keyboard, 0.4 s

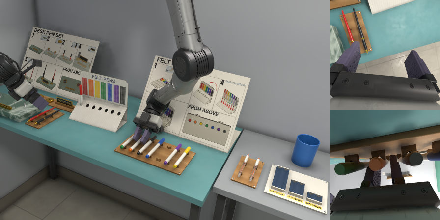R -47 657 1009, -34 64 -69, 90 0 -44, 23. L -435 540 1054, 46 80 39, 64 0 -77, 94. Base. Camera 689, 3 46 89, 100 -7 0

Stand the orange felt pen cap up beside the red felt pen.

R> x23
